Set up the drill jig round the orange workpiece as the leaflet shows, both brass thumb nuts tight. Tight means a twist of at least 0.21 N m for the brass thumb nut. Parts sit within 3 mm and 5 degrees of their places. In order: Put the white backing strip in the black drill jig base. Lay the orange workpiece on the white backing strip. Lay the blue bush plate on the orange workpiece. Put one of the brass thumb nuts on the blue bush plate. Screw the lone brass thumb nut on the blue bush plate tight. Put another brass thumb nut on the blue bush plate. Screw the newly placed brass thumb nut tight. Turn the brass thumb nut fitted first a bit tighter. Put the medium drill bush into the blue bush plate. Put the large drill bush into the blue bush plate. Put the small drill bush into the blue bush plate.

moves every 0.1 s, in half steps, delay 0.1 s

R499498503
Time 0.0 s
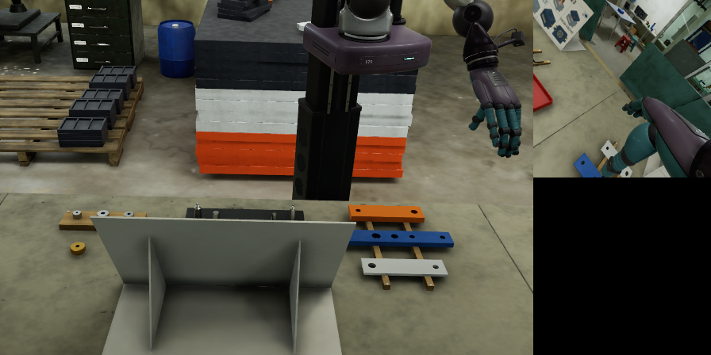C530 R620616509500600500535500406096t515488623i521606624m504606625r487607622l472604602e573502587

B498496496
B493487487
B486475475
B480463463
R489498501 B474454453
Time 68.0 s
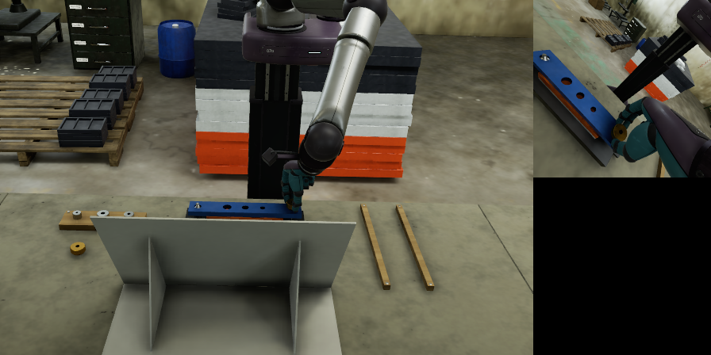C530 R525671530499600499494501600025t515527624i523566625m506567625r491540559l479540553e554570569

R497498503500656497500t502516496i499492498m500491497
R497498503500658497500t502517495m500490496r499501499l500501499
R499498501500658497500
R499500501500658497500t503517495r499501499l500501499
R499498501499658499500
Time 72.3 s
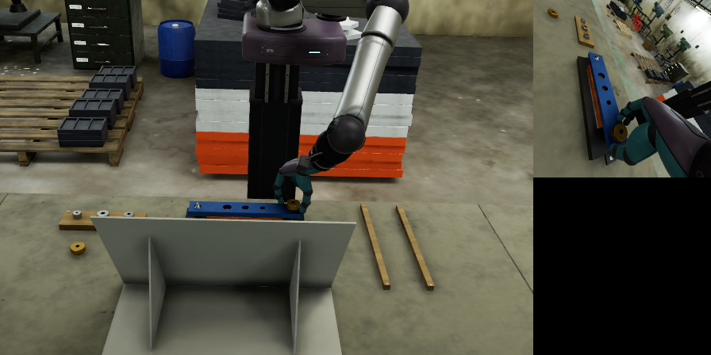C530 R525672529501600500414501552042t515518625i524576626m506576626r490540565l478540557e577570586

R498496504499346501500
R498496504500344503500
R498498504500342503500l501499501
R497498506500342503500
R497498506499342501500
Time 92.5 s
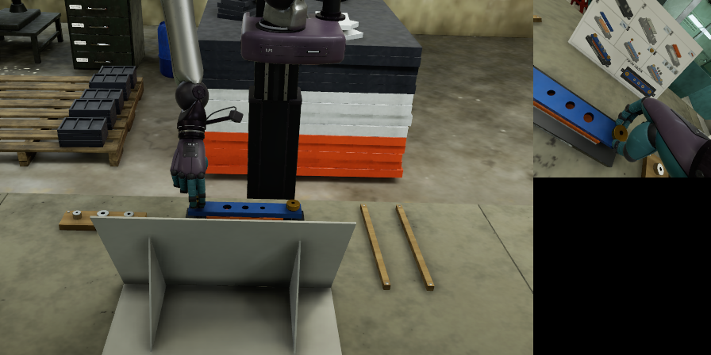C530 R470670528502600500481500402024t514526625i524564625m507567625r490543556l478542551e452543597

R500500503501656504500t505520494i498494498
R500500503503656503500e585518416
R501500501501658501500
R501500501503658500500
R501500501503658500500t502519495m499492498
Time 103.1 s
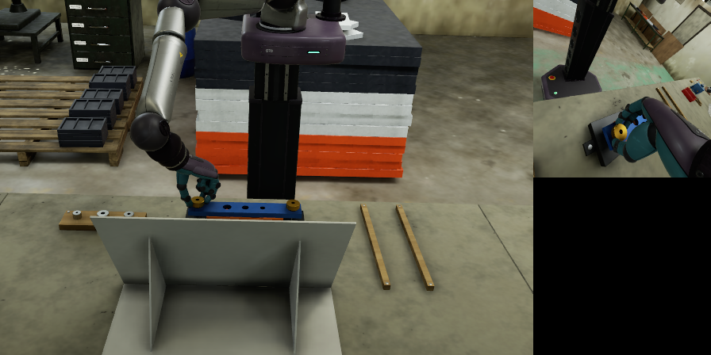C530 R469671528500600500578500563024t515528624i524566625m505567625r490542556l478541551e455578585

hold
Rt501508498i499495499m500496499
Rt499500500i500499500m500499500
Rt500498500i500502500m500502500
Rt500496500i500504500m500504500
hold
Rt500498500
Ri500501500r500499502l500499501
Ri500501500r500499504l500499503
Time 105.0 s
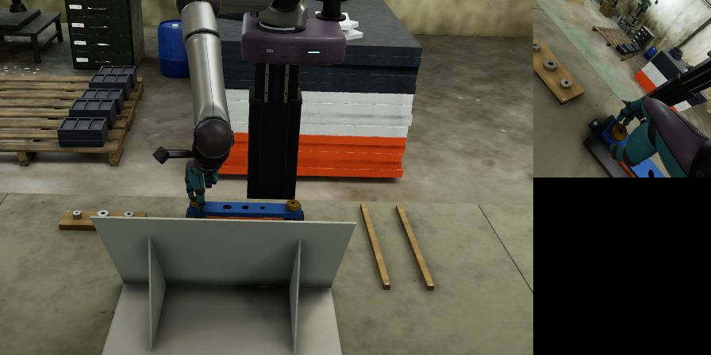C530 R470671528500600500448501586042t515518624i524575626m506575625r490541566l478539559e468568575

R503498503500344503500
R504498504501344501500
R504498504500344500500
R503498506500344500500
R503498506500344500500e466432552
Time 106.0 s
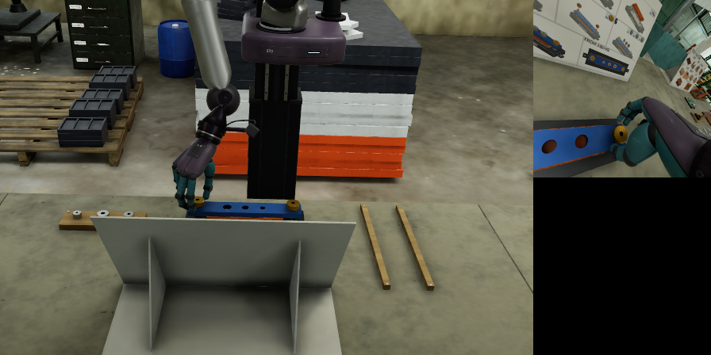C530 R470671528500600500466500406042t515518624i524575626m506575625r490541566l478539559e455543594

R497500508500344500500
R493500507500344500500e417576584
R490498507500344500500e439592552
R490498504499346499500e464598518
R493496501499346499500e495594472
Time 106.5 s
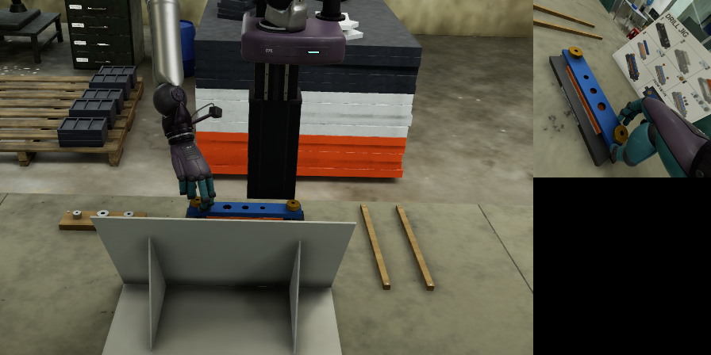C530 R470671529499600500570501429042t515518624i524575626m506575625r490541566l478539559e440557607

R493498501500346497500
R497498500500344497500
R497498500501344499500
R500496500501358499500t501502500i499498499m500498499
R501496499503382500500t501508499i499495499m500496499r500500499l501500499
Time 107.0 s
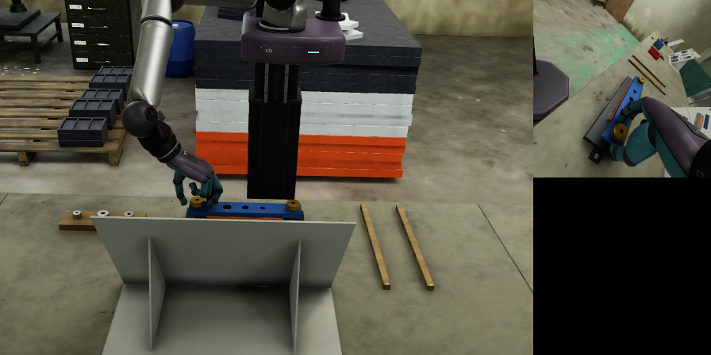C530 R469671529500600498595501531041t515519624i524575625m506575625r490541566l478539559e449572591

R503496500503418500500t500510500i500495500m500490500r500500501l501500500
R503496500503454500500t500500501i500500501m500500501
Rt500504500i500498500m500498500r500500499
Rt501510498i499494499m500496498r500500497l500500498
Rt501514497i499491499m500492498
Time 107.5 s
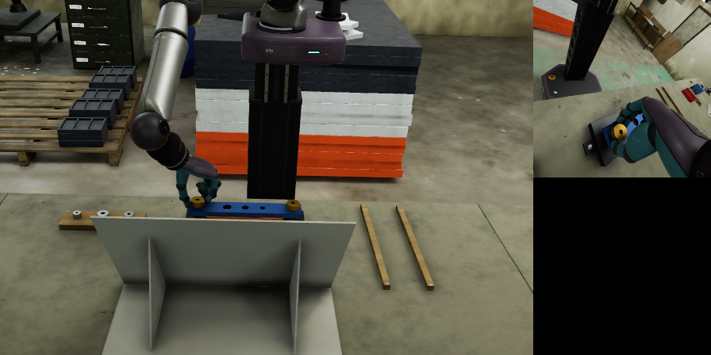C530 R469671528500600500578500563028t515527624i523569625m506569625r490541565l479539559e457575583

Rt501512497i500493499r500500497l501500497
R501498501500514500500t501513497i500494499m500492498r500500497l501501497
R501498501500538500500t501514496i500493498
R500500503500574500500t501515496r500500497l500500498
R500500503500610500500m499492498r500500497l500500498
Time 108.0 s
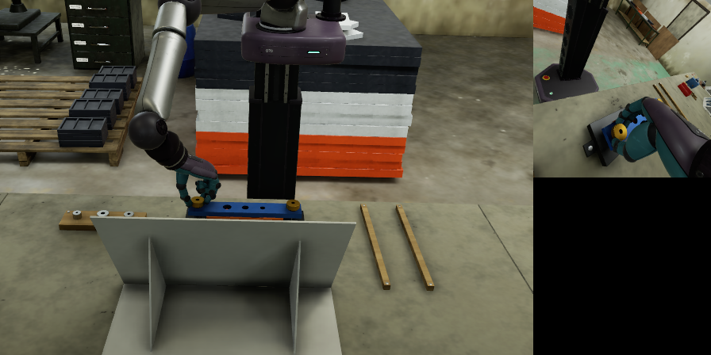C530 R469671528500600500587500549024t515528624i524567625m507568625r490540561l479540555e454574586

R501498504500636500500t501515496l500500498
R501498504499650499500t502517495i498492498m499491497r500501497l500501498
R503498503499656499500l500501498
R503498503499658499500
R503498503499658499500r499501499l500501499
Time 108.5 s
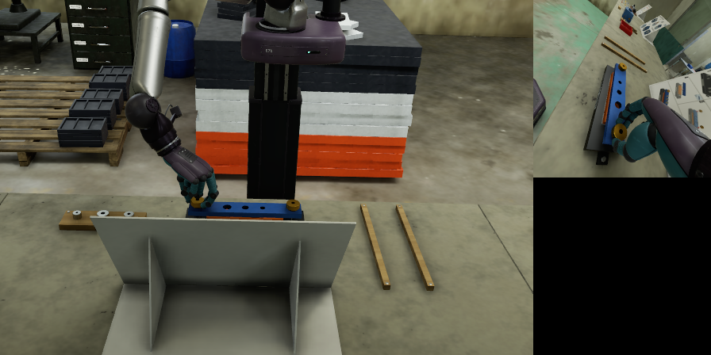C530 R470671529500600501587500450024t515528624i524566625m506567625r490541557l479541552e441562605

R504498502497658500500
R504498502499658501500
R504498502499656501500r500502499
R501498501499656501500e596436403
R501498501500656503500e607458395
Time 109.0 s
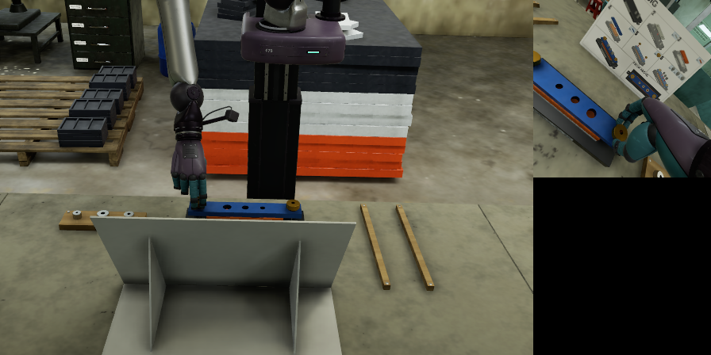C530 R470671529502600500492500400024t514527624i523565625m506567625r490543556l478542551e450545599

R500498500500656503500
R500498500503656503500e598502406
R500498500503656503500
R501498501503656503500e558546433
R501498501501656501500
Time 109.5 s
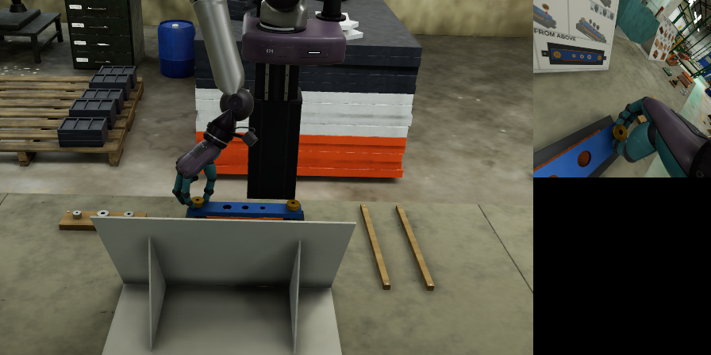C530 R470671528501600499407500464024t515527624i524565625m506566625r490543556l478542551e467545581

R503500500503656500500
R503500500501656499500
R503500500501656499500
R500500500501656499500t503519495m500493498
R500500500501656499500
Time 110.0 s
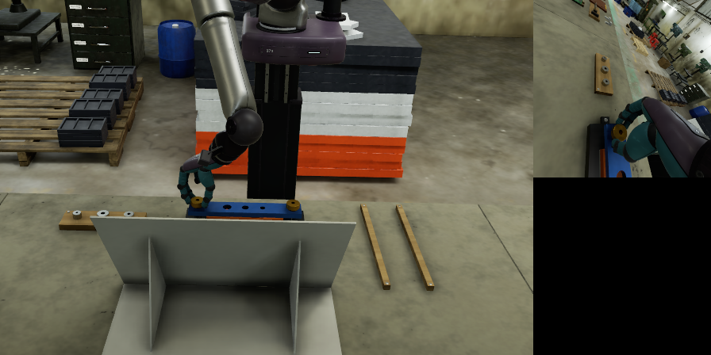C530 R470671528499600499427500568024t515527624i524565625m506566625r490543556l478542551e471560574

R500500500500658497500
R500500500500658497500
R499500501500656497500
R499500501500656497500
R499500501499642499500
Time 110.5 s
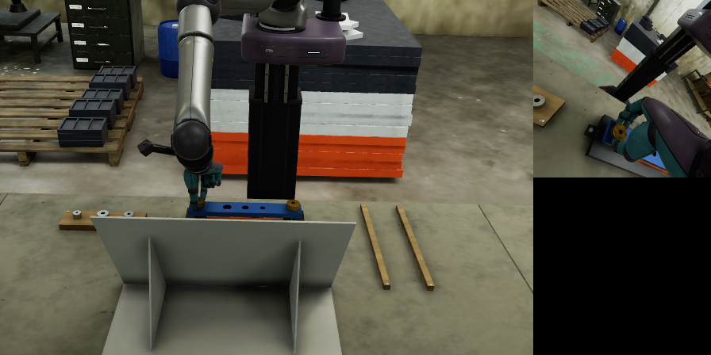C530 R470671528500600500530500596024t516527624i524566625m506566625r490543556l478542551e465575576

R499500501499620499500e428528558
R500500500499584499500
R500500500499548499500
hold
hold
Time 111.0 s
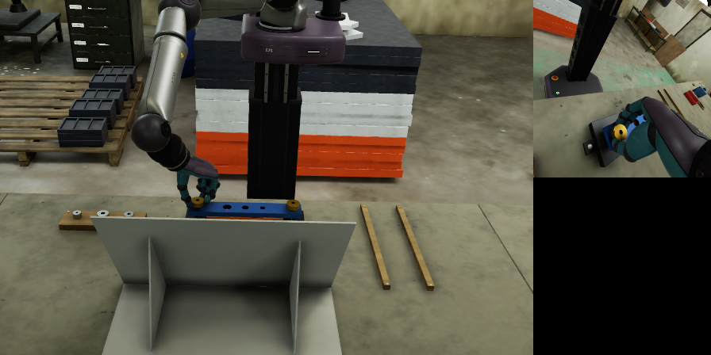C530 R469671529500600501577500564024t515527624i524566625m506567625r490543556l478542551e455578585

hold
hold
Rt502510498i499496499m500496499
Rt501500500i500499500m500499500
Rt500498500i500502500m500502500
Rt500496500i500504500m500504500
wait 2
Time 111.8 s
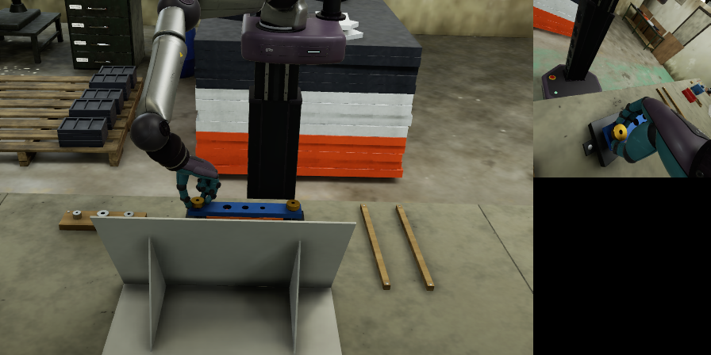C530 R469671528500600500577500563032t515523624i524570625m506571626r490543556l478542551e455578585

Rr500498504l500499501
Ri500501500r500499503l500498505
R501498501500488500500t500495500i500505500m500505500r500498507l500499504
R501498501500464500500r500500504l500499503
R501498501500428500500r500500504l501500502
R503498500499390501500m501501500r500500502
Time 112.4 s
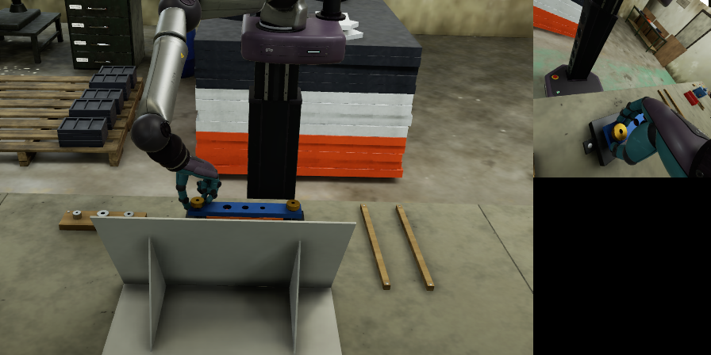C530 R469671528500600500570500571041t515519624i524574625m506575626r490541562l478540555e458578582

R503498500499364501500r500500502l500500502
R504498502500350503500l500500502
R504496502501344501500r500499501
R504498502501342501500r500499501l500500502
R501496501501342501500r500499501
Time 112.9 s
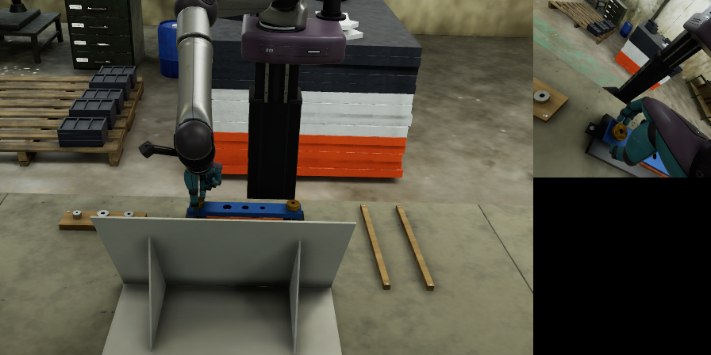C530 R470671528501600499480501598042t515518624i524575625m507576626r490541565l478540558e468571575

R503498503500344503500l501500501
R503496503500344503500r500500501
R503498503500344503500
R501498504501344501500
R503498506500344500500
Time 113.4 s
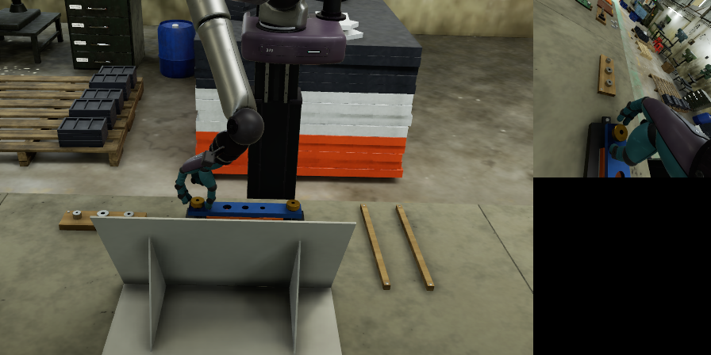C530 R470671528500600500403500524042t515518624i524575625m507576626r490540566l479540560e468554578

R503498506500344500500e465434553
R504498507500344500500
R503498509500344500500e438464574
R503498509499344499500e422480586
R503500509500344497500e406506598
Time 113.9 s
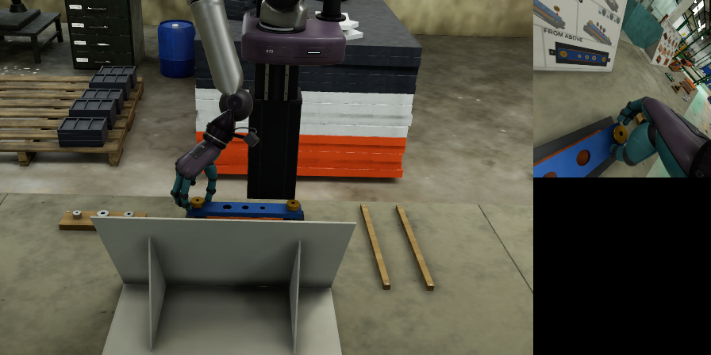C530 R470671528499600500436500423042t515518624i524575625m507576626r490540566l479540560e458543590

R500500508500344497500
R498500507500344500500
R493498507499344499500
R490498507497344500500e437594555
R489498505499344499500e464600515
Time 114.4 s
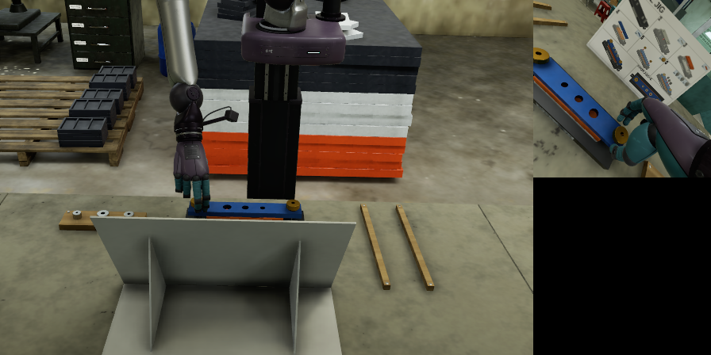C530 R471671528500600501542501409042t515518624i524575625m507576626r490540566l479540560e441554607

R491498503499344499500
R496498501501346499500
R496498501501346499500
R497498500501346499500
R500496500501358499500t501503500m500498499
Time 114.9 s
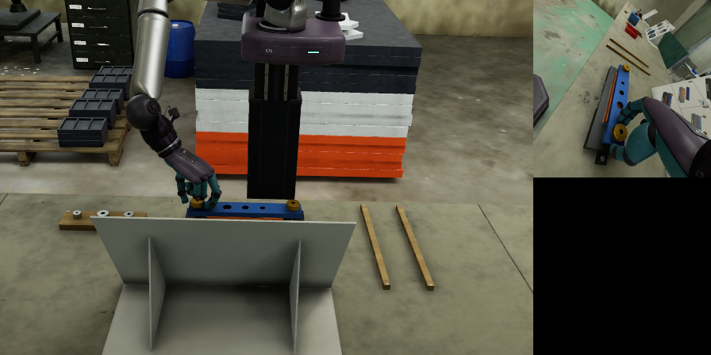C530 R469672529499600499600501499042t515518624i524575625m507576626r490540566l479540560e446570595

R501496499501382499500t501509499i500497500m499495499r500500498l500500499
R503496500503418500500t500511500i500490500m500495500r500499500l500499500
R503496500503454500500t500504500m500496500
R501498501t500502500i500496500m500496500r500500501
Rt500498500i500501500m500495500
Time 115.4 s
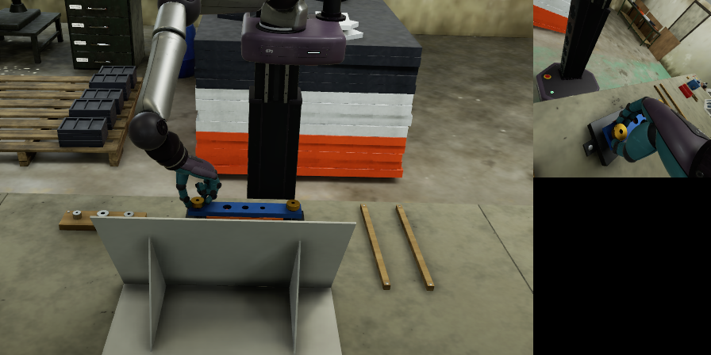C530 R469671528500600500578500562028t515526624i524568625m506570625r490540566l479539560e456575584

Rt500498500
Rt500503499i500497499m500499499
Rt501510498i499494499m500497498r500500497l500501498
Rt501515496i499492498m500494497l501500497
Rt501511498i499493499m500495499r500500497
Rm500495499r500500497l501500497
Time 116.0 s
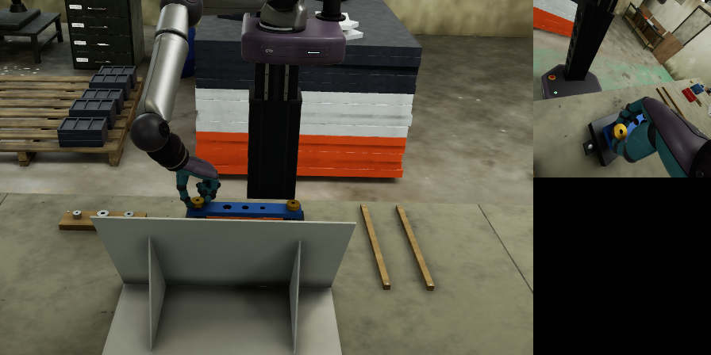C530 R469671528500600500578500563025t515528624i524567625m507568625r490540564l479539557e457575583

R501498501500514500500r500500497
R501498501500538500500i499493498m499494498r500500497l500500498
R500498503500572500500t501511497r500500497l500500498
R500498503499610501500l500500498
R500500503499636501500m500495498r500501497l500501498
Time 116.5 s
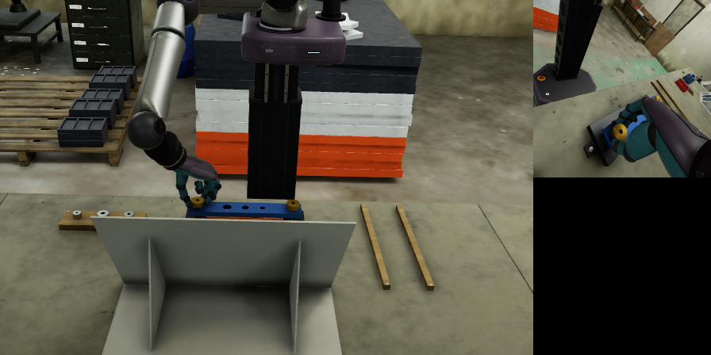C530 R469671528500600500591500542024t515528624i524567625m506568625r491540559l479539554e451573589

R501498504499652499500t501513496i499492498m500494498l500501498
R501498504499656499500t501515496i498491498
R503498503499658499500m500493498r499501499l500501499
R503498503499658499500
R504498502499656499500m500494498r499501499l500501499
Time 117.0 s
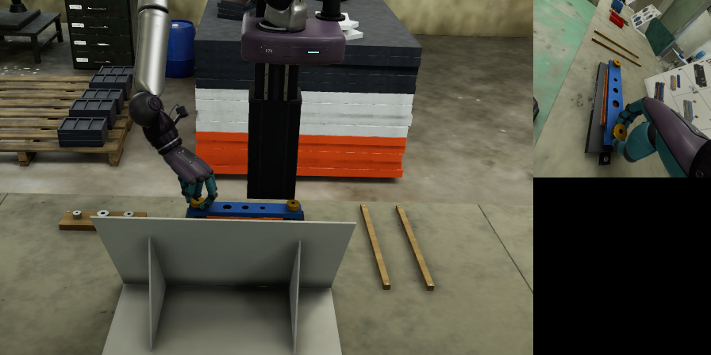C530 R470671529500600501580501440024t515527624i524566625m506567624r490541557l479541552e440558607

R504498502497656500500
R503498500499656501500
R501498501499658501500t503517495i499493498m500495498r500502499e597436402
R500498500500658503500
R499498501501656504500e607482398
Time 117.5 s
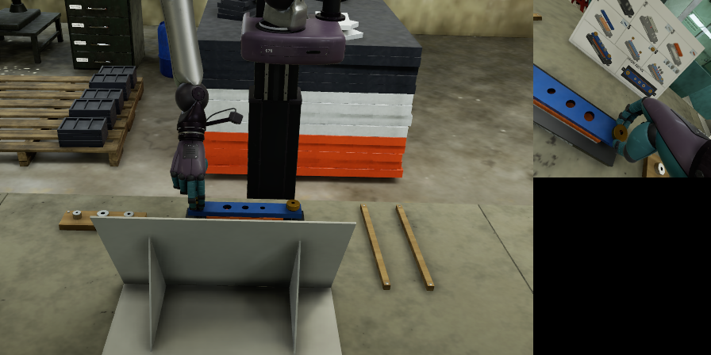C530 R470671528502600500481500402024t513527624i523565625m506566625r490542556l478541551e454543595

R500498500501656504500
R501498501503656503500e578526423
R501498501503656503500
R501498501503656500500
R503500500503656500500e529576453
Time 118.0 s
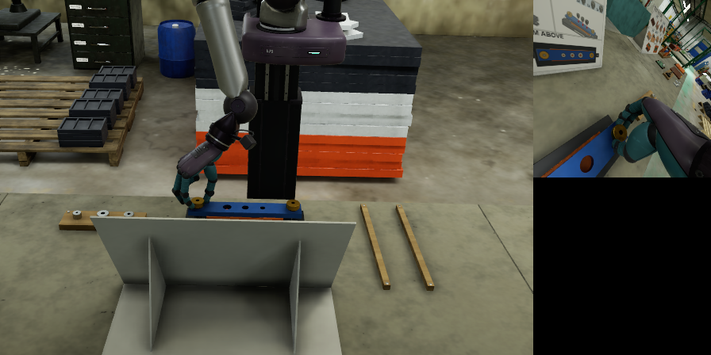C530 R470671528500600499403500475024t514526624i523565625m506566624r490543555l478541551e470548579

R503500500501656499500
R503500500501656499500
R500500500501656499500
R501500499501656499500
R500500500501656499500
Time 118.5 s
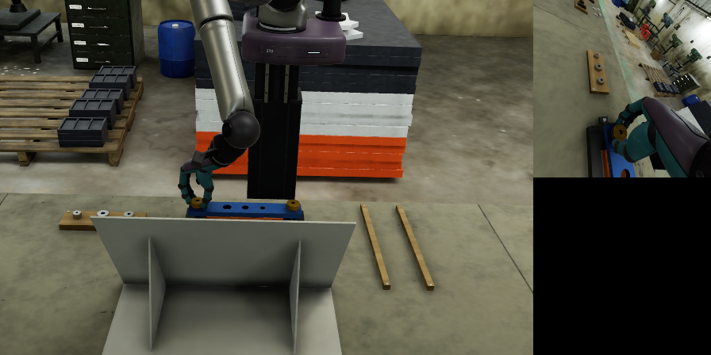C530 R470672528499600499435500576024t514527624i523565625m506567624r490543555l478541551e471564573

R500500500500656497500
R499500501500656497500
R499500501499656499500
R499498501499644499500
R499498501499620499500e428526555
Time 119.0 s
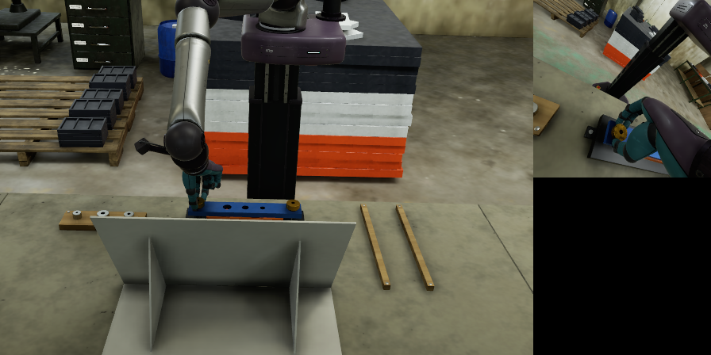C530 R470672528499600500540500592024t514527624i524566625m506567624r490543555l478541551e463576578

R500498500499584499500
R500498500499548499500
hold
Rt504516495i499491497
hold
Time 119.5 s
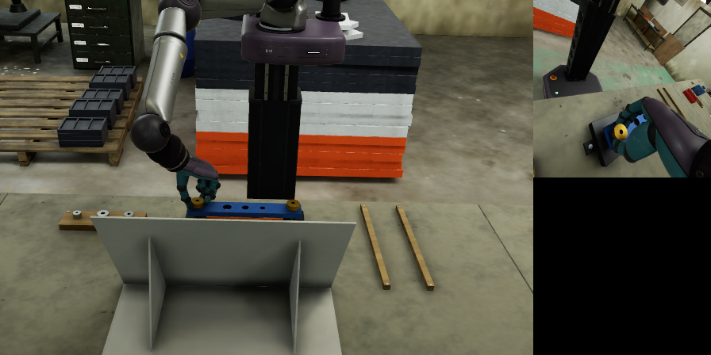C530 R469672529500600500578500563024t514528624i524566625m506567625r490543555l478541551e455578585

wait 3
Rt501508498i499495499m500497499
R501498501t500499500i500499500m500499500
Rt500498500i500502500m500502500
Rt500497500i500503500m500503500
hold
hold
R501498501500486500500t500495500i500505500m500504500r500499502l500499502
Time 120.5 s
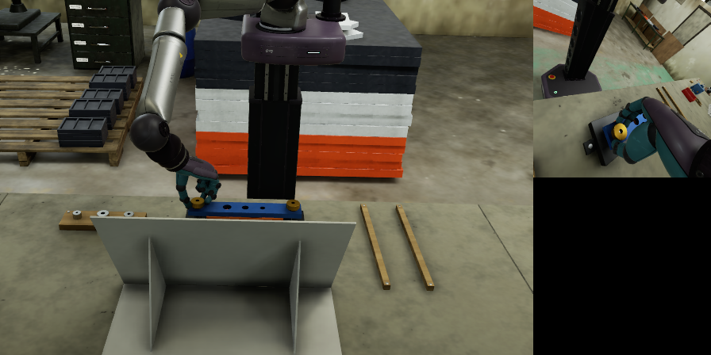C530 R469672528500600500578500563030t515525624i524570625m506571625r490543555l478541551e455578585

R501498501500464500500t500494500r500498506l501498505
R501500501500430500500m500504500r500498504l500499504
R503500503499394501500t500497501i499502500r500499507l501498503
R504500502500368503500r500499505l500499504
R504498502500354503500r500499505
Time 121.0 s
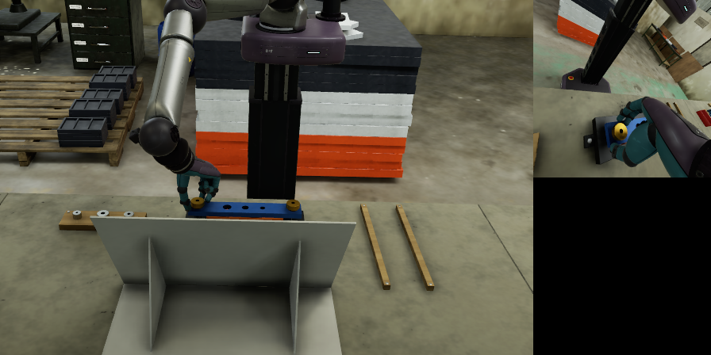C530 R469672528501600499545501589041t515519624i524575625m506575625r490541562l478539556e463577578

R503496500501348501500r500500502l500501503
R501496501501346501500r500500501l501500502
R503496503501346501500l501500501
R503498503500348503500
R503498503500348503500
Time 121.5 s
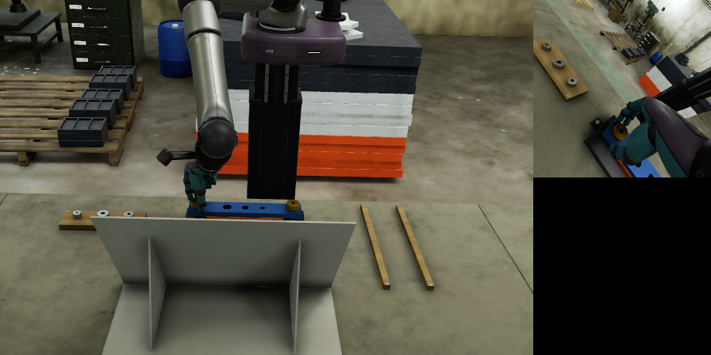C530 R470672528501600499443501582042t515518625i523575625m506575625r490540566l479539560e469565575

R503498503500348503500
R503498506501360501500t500503499i500499500
R506498506500384500500t501509499i500496500m500497500r500500499l500500499
R504498507500420500500t500504500i500499500m500499500r500500501l500501500
R503498506500456500500t501509498i500496499m500496499r500500498l500501498
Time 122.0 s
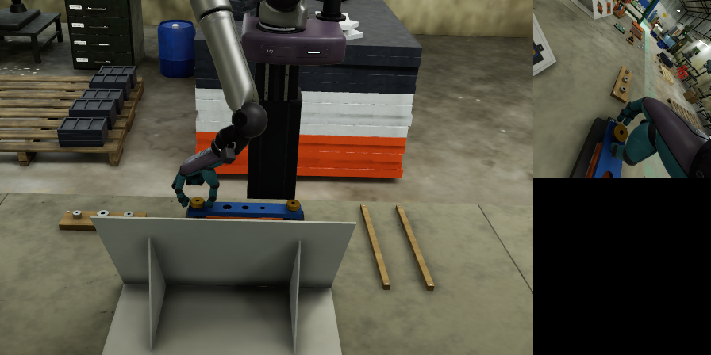C530 R470672528500600500400500497035t515523624i523573625m506574625r490540565l479539559e467551579

Rt500496500i501500500m500499500r500500501l500500501
R501498501
Rt499494501i500501501r500500501
hold
hold
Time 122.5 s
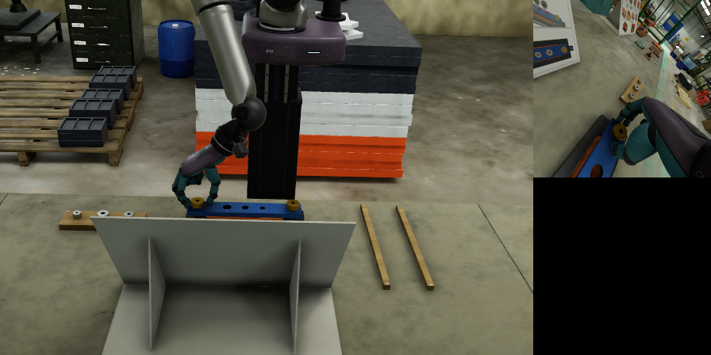C530 R470672528500600500401500485037t515520624i524572626m506573625r490540566l479539560e467550580

hold
R499500501
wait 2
R499500501
Rt500506500i500493499m500495500
Rt500512500i500489499m500489500
Ri500494500
R500498503t500501500i500501500m500499500
